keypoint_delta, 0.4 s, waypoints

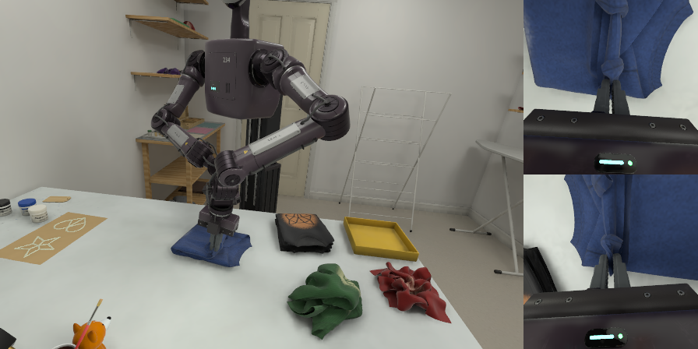R -83 499 828, 24 93 -27, -93 31 22, 7. L -109 498 701, -12 99 9, 96 14 -25, 4. Base. Camera 548, 2 34 94, 100 -7 0

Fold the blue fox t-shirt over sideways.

R500500500543486490458514510 L500500500543506489459494511 B500500500
